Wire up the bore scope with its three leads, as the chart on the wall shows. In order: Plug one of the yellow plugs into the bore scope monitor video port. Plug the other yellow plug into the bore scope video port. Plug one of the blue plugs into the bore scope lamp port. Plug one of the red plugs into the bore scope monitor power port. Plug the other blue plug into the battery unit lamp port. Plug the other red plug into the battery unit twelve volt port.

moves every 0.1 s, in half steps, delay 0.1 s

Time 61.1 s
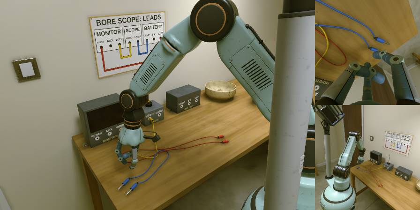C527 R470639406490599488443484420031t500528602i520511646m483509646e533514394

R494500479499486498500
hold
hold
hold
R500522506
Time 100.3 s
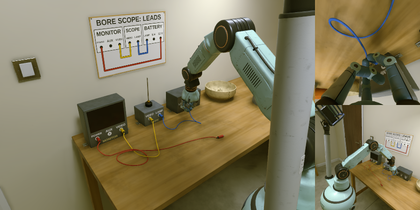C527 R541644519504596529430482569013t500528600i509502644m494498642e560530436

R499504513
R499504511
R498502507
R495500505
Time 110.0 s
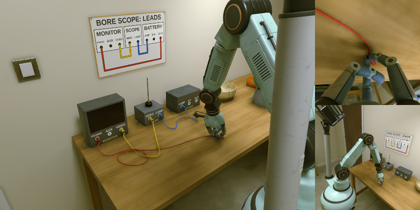C527 R566653467523597512586474543011t500528602i509505645m498499640e563514422

Rt500500498i491495495
Rm505502498
Rt500500498
hold
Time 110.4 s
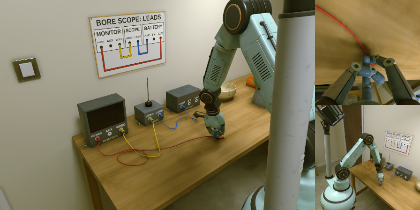C527 R566653467523597511586474543013t500528601i503505643m506493634e563514422

hold
Rt500500501
Ri508502502m493508508
Rt500500502i511504502m488510509
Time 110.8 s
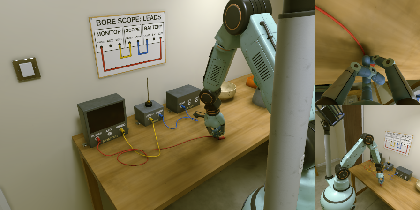C527 R566653467523597511586474543013t500528600i502504643m507493633e563514422

Ri512504503
Ri511504502m489509506
Rt500500498m488508505
Ri505503501m488507505
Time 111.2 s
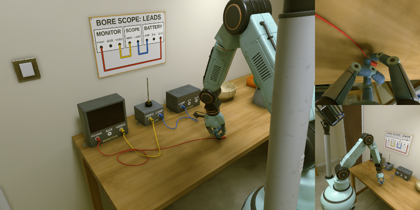C527 R566653467523597511586474543016t500528602i514509646m496502642e563514422

Rm490506503
Rm494504502
Ri501500500
Rt500500501m498501501
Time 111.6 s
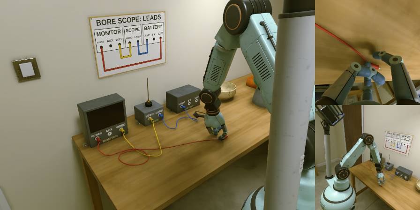C527 R566653467523597512586474543029t500528600i519512647m485509646e563514422

Rt500500502
hold
hold
Rt500500501
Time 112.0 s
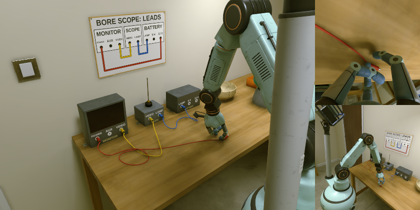C527 R566653467523597511586474543030t500528602i520512647m484509646e563514422

hold
hold
hold
hold
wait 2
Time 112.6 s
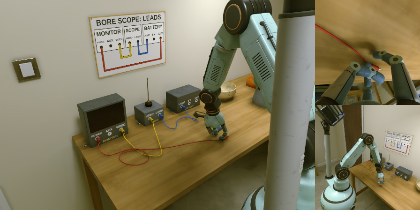C527 R566653467523597511586474543030t500528603i520512647m484509646e563514422

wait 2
R500482500
R501462498501498502500
R514448492
R529444486500498500500
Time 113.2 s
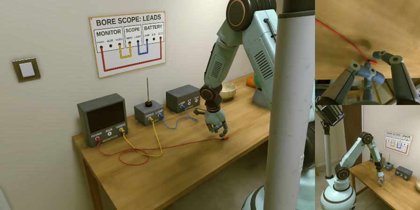C527 R567648466522597512586475544031t500528603i520512647m484509647e565512419

R531452485
R529466486500498500500
R519482493
R506494498
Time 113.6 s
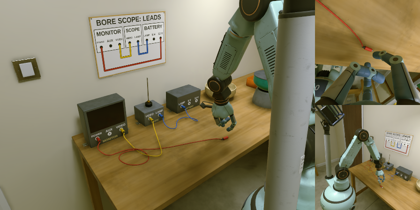C527 R573639463522597513585475545031t500528603i520512647m484510647e570504411

R500500500498500499500
hold
hold
R494530500500496500500
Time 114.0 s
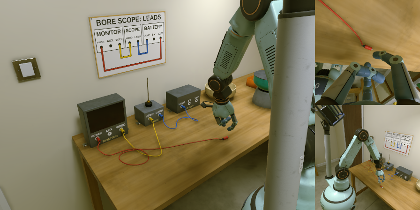C527 R574638463522597512585475546031t500528603i520512647m484510647e571504410

R490560501502492499500
R490564501
R494552500500496500500
R498538499
